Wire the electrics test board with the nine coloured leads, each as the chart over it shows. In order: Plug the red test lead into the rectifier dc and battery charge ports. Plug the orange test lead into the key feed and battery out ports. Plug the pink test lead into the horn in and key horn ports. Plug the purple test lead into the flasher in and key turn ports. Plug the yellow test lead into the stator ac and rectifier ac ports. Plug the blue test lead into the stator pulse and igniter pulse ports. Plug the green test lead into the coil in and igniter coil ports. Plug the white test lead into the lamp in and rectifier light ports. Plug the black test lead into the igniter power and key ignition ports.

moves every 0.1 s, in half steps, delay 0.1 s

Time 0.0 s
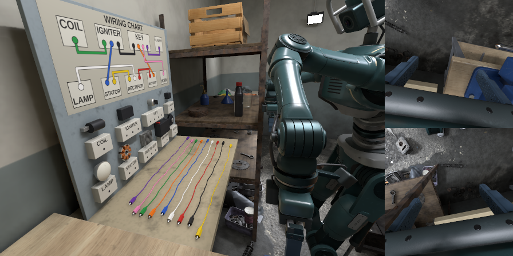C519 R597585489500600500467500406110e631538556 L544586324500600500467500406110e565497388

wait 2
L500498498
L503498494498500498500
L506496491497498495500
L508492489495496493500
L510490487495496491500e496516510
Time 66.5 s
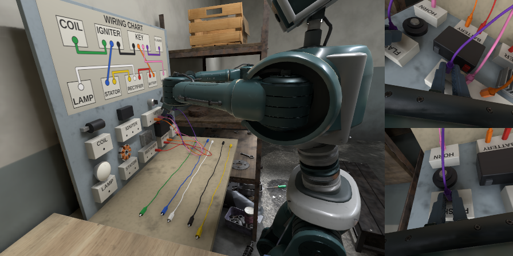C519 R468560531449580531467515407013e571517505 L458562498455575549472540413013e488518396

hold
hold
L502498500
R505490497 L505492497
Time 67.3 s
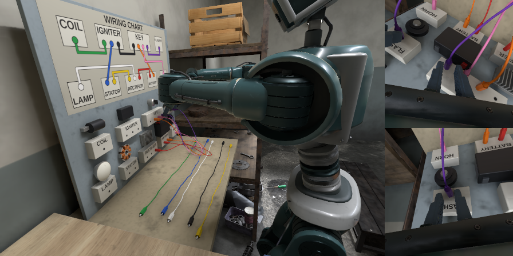C519 R473555527451580534461515409022e575514507 L463558493455575549472540413025e483514391

R526490480500534502500 L545504424500498500500e457480440
R523498482500536502500 L544520416500496498500
R525500484499538504500 L539530413498496498500
R531502487499538504500 L529540412498496500500
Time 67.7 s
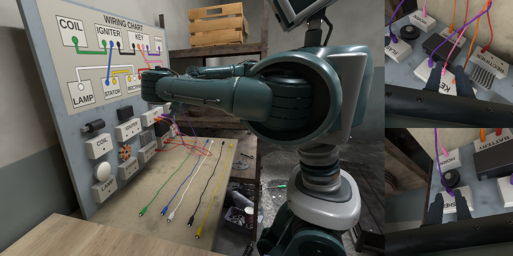C519 R477553524458579544441514420022e575512507 L471560478455575549473541413025e477512381

R532502489498538502503 L519548412
R534502491498536502500 L508556416498496500500e475520443
R532502489500536502500 L499560421e477522442
R532502491500534502500 L493556434500496500500e482524450
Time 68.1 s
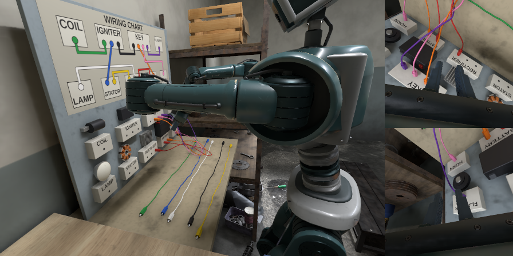C519 R484554521470579553422511439025e575512507 L474570460453575547475540412025e470515368

R526500492500528502500 L490548448e489522458
R519502495500520502500 L492534464
R511500498498512502500 L493522479
R504500499498506500500 L497510491
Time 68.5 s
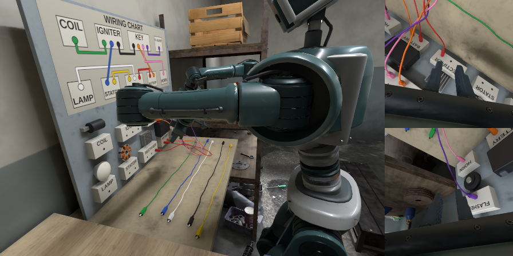C519 R489554520479579558412510454025e574512506 L473579450453575547476541412025e467520359

hold
hold
R500500500
L500500500500498500500 B499500501
B492502511
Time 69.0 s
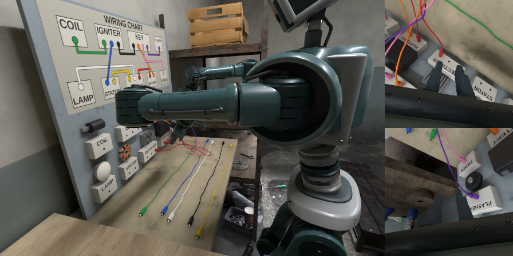C519 R490554520480579557411510456025e574512506 L472580449453575547477540412025e467521358

B480506528
B468509546
B460510556
B460510556
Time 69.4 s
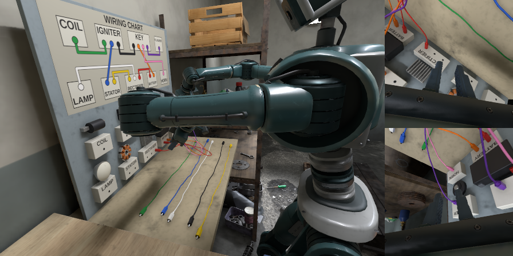C519 R483554503475579555416510447025e570512499 L473580431448575542486540410025e474521344

B466508547
L499500504 B478505531
hold
hold
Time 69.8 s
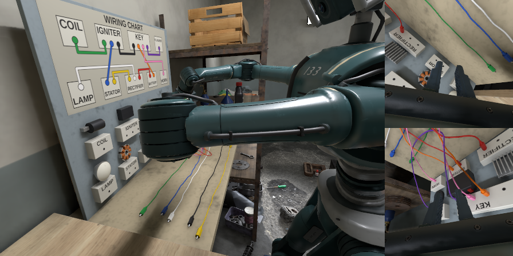C519 R479554479468579552423510437025e564512485 L477579407444575535497541409025e491521317

hold
hold
hold
hold
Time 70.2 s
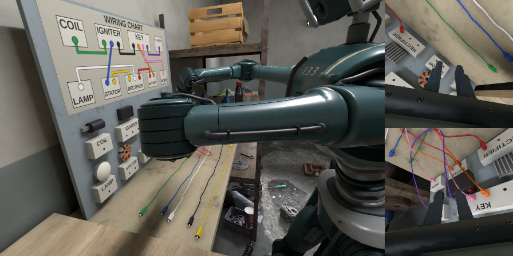C519 R479554481468579552422510438025e564512485 L476579409444575535496540409025e491521319

hold
hold
hold
R508504501500504500500 L501504492498496500500
R517508505500508500500 L505512483496492497500
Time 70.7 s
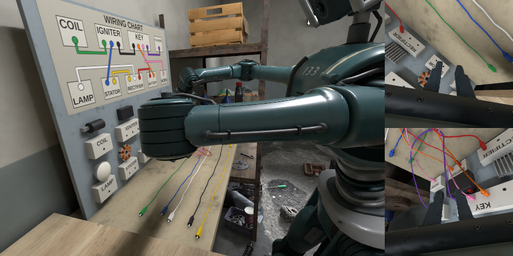C519 R479554481468579552422510438025e564512485 L477579409444575535496540409025e491521318

R535516512500514502500 L509522469494486497500
R552522517500520502500 L511532455492480497500
R567530521498528502500 L515540444489474494500
R577534523498532502500 L517544436487468492500e501518496
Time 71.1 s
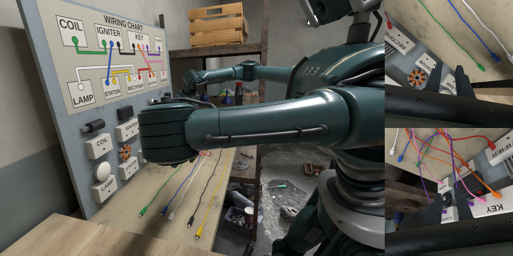C519 R485557483472579554417508445025e567513488 L478584402442577527506537407025e491523318

R583538526498534502500 L517544434487466492500e502516502
R585538526499536504500 L517542436487466494500
R583540528499536504500 L516540440487466494500
R581540527498534502500 L516538442487466494500
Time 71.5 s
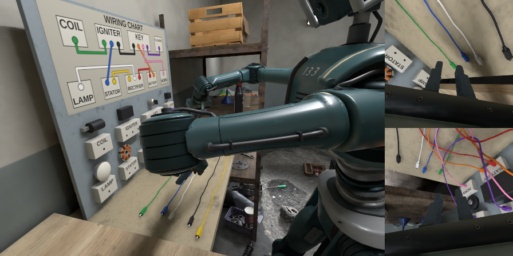C519 R503565488485580559406506467025e576517493 L482593389443582506530528409025e491527317

R583544528498534502500 L518534442487466494500
R583544528498536502500 L519530444487466492500
R583546526498536502500 L519520446489466492500e502512498
R581548526497534504500 L521514449489466494500
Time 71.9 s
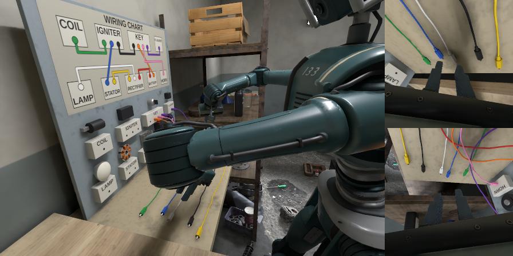C519 R520575494498580560400503492025e586521498 L486600376448584484553517417025e492532317

R581552526499534504500 L523504449487468494500
R579556525500534502500 L526498452487466494500
R573562522498532502500 L528492452489466494500
R562570520498528502500 L530490454489466494500
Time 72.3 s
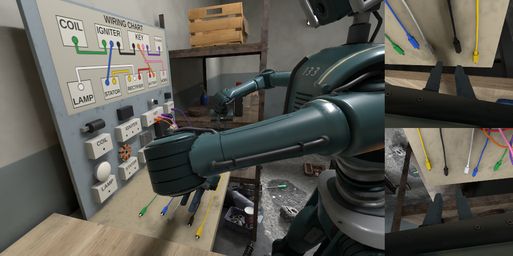C519 R537586499511581557402501517025e597525500 L491601366458584465573508432025e492535316

R542570513500518502500 L529504460489470494500
R523566506500510500500 L525520470490476496500
R510550504 L517528481e504514501
R504532501 L510526491498494500500
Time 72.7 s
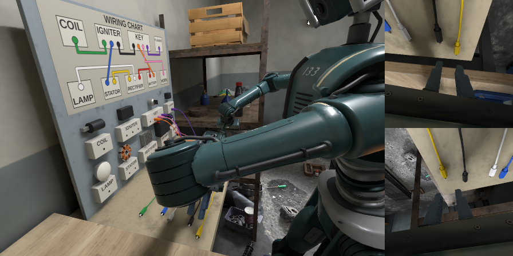C519 R547600502518582555405500532025e601529500 L496602357470582451586501449025e493538314

R500514500 L502514498
hold
hold
L500500500
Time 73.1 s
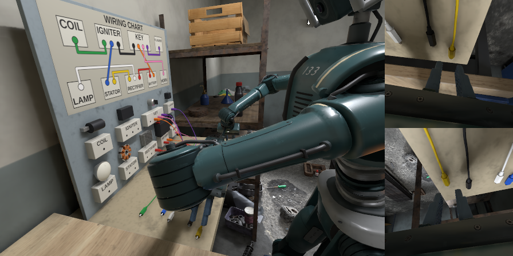C519 R547605503519582555405500532025e601531500 L498606356472582450587500451025e494539315

L500502500
R500504500 L500506500
R500510500 L500512500
R500520500 L500518500
R500526498 L500524500
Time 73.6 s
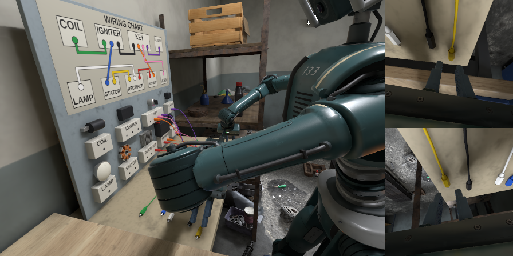C519 R547606503519582555405500532025e600531500 L498607356472582450587500451025e494540315

R500530498 L500526500
R502530500 L500526500
R502524500 L500522500
R500516500 L500516500
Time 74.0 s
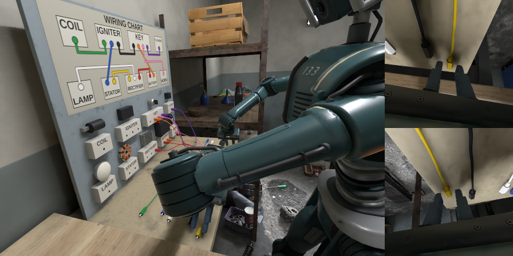C519 R547612503519582555405500532025e599533499 L498613356472582450587500451025e495543315

hold
hold
hold
R500500500500500502475 L502500500500502500475
hold
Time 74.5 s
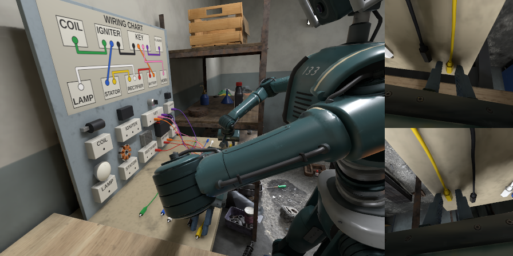C519 R547614503519582555405500532025e598534499 L498614356472582450587500451025e495544316

L500500500
hold
hold
hold
hold
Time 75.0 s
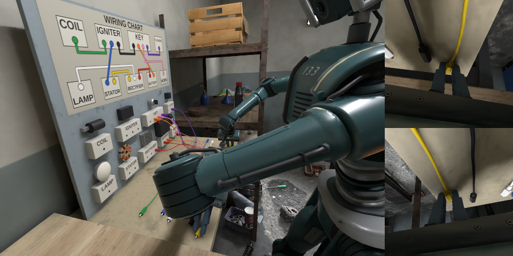C519 R547614503518582554405499532013e599534499 L498614356471582450587500450013e495544316

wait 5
R498488498 L500490502
R495474493 L499478504
R481460479498492500500 L491462515504506501500
R466454462498482502500e484482501 L479456527508514501500e489464502
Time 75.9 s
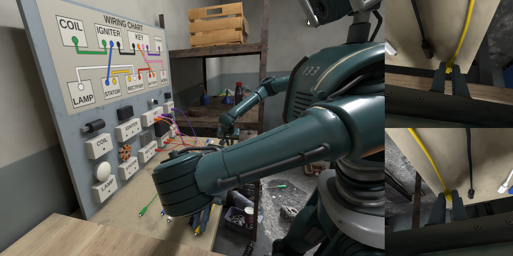C519 R546609501517582554405500530013e599533499 L497610357470582451586501449013e494542316

R446460445497472506500 L465464539512522504500
R436472435497466506500 L458478546513530506500
R431480430497462506500 L453486549515534507500
R431480430497462508500 L455490551515534507500
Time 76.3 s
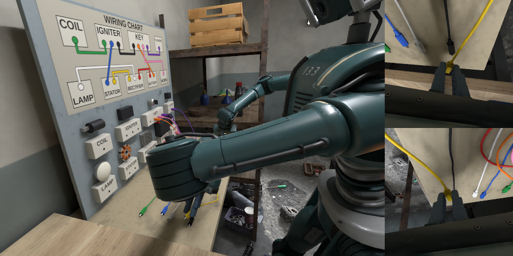C519 R535602489503583555401497510013e593531499 L490604365461585464576508435013e493537316

R431480430497460508500 L457490554515532507500
R430480432497460508500 L458492556515532507500e496482499
R430480434497462508500 L460492558517532507500e496480499
R430480434495462507500 L464494559515534507500e498488500
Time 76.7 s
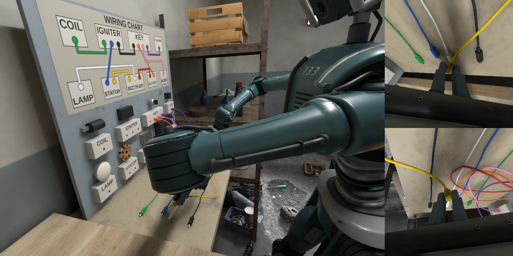C519 R520598475483584552402492482013e584531496 L481603377450585484558519421013e492533316

R430482436495462507500 L468496562515534507500e500496502
R429484440497460508500 L471498566515532505500e499498504
R428488446497460508500 L471498566515532505500
R427492451497462508500 L469498566515534507500
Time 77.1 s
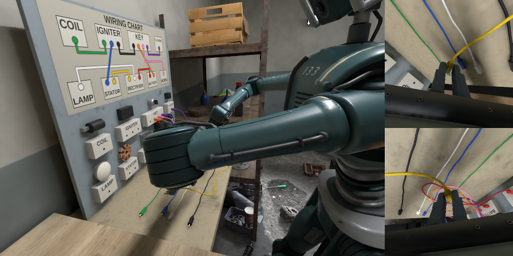C519 R503594460464584540413486452013e573530491 L473602392446583508534531411013e492532317

R424496459497462508500 L467498565517534507500
R423500465497460508500 L467498564517532507500
R419506473495460507500 L465498563515534507500e499498504
R418510478495462505500 L464498561515534505500e500500512
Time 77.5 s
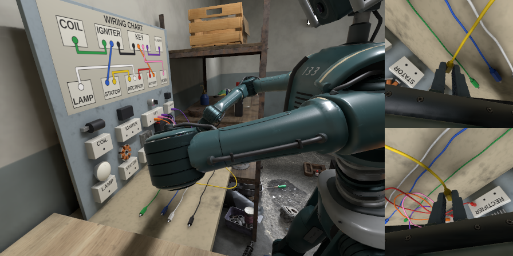C519 R486594452450583526431481430013e567531487 L466602406446578531510543410013e492533318

R416514482497462506500 L462498561515532505500e500500510
R415518484497462508500 L460498560515532505500
R413522490495462507500 L455500562515532507500
R410522495495462507500 L449498563515532507500
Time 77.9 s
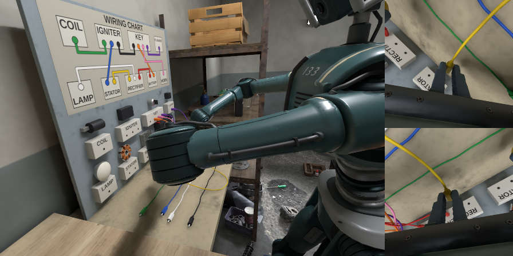C519 R471597449442581511451477416013e563532484 L458601417453573549490551414013e492533321

R410518503497470506500 L443500553512524504500
R417514511497480504500 L439498541506514501500e503484553
R439508512498490502500 L451498524504506501500e502482547
R464504510 L467496513e503488529
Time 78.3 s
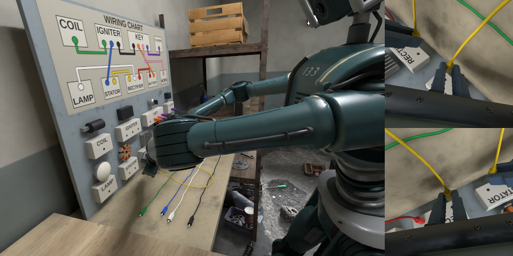C519 R451600450439579497470474408013e553535474 L445601428459568561476556421013e493531332

R483500505 L485498506
hold
hold
hold
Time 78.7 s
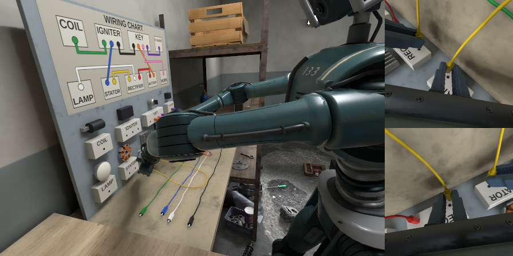C519 R449600451438579497470473408013e552535472 L443601428459568561475556421013e493531333

hold
hold
R495498507 L492500497
R492496513 L485500493
R488496512 L483500495
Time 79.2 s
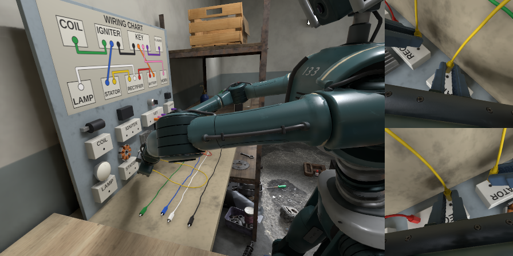C519 R448599452439579498470473408013e552535472 L442601428459568561476556421013e493531333

R486496510 L482500499
R485498506 L483500503
R483500505 L483500505
R478500509 L479500505500500502500
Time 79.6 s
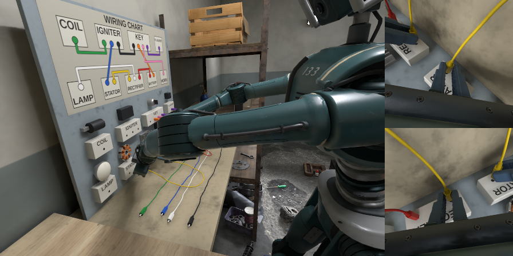C519 R445599454439579497470473408013e550535470 L439601428459568561476556421013e494531335

R476500510502500502500 L473500504
R472502512 L469500505
R467502515 L467500505
L469502503
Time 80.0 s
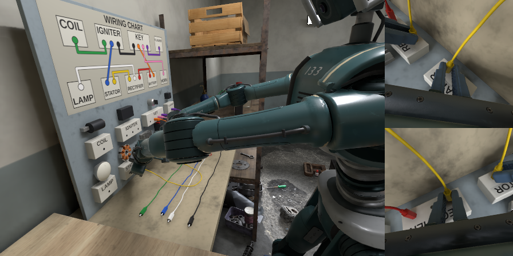C519 R443599455439579497470474408013e548537466 L436601429460568561475556421013e495534337

R476500512 L473500502501496504500
hold
hold
R485500508 L484500501
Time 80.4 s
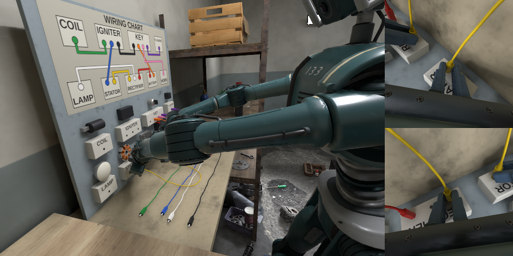C519 R443599455440580497470474408013e547537464 L436601429461569561475556421013e495535338

R493500505501502506500 L492500499e494480501
R498500502501502504500 L498500500502498502500e496480499
R502500500 L502500498
L502500498
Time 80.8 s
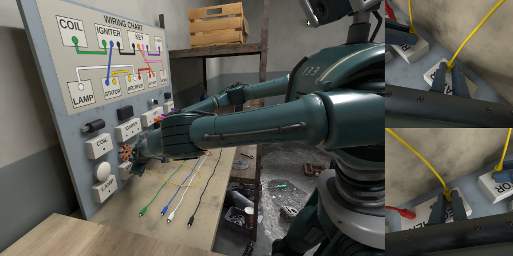C519 R443599455439579498470474408013e548536467 L436601429459568561475556421013e494532338

hold
hold
R502500500500500500510 L502500498500500498510
R502500500500500500509 L502500498500500498509
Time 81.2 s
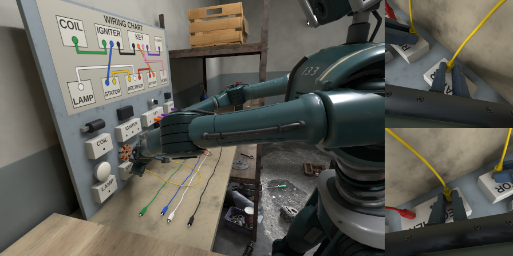C519 R443599455438579498470474408014e548536467 L436601429459567561475556421013e494531338

hold
hold
R500498498 L500500498
R506490499 L505492493
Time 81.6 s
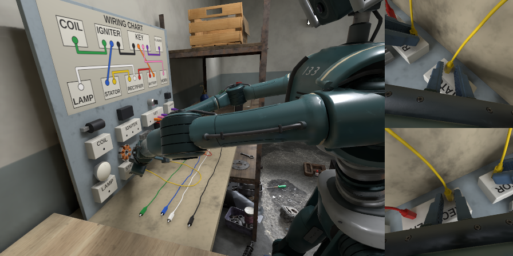C519 R443599455438579498470474408022e549536467 L436601428460568561475557421022e494532337

R516478501500502500500 L511484484498498500500
R538464500500508498500 L521476469494490499500e488468460
R560452496502514498503 L531476459490480496500e487474453
R574450494503524496500e536448551 L531482459491472494500e492480464
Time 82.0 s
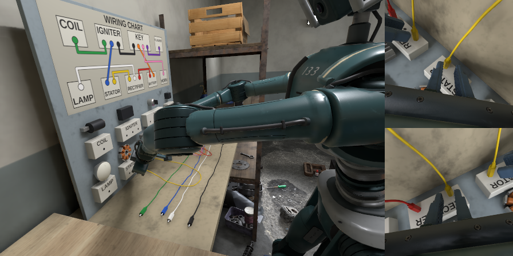C519 R449593455439579500466474409022e551533472 L439597424457570557479554419022e493527333

R582456495503534492500 L527490462489466494500
R583462503503538492500 L524498463487464494500
R579468513503540492500 L524500463485464491503
R575474525503540492500 L524500463485464491500
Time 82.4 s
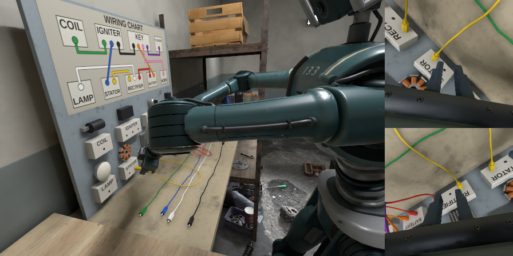C519 R466585454444581516445478420025e559523482 L445596415448576539503547412023e491524327

R571480534506540491500 L526500464485464491500e501482516
R565488549506540491500 L524500463485464493500
R559494560503538492500 L522500463485464493500
R555500574503538492500 L522502463485464491500
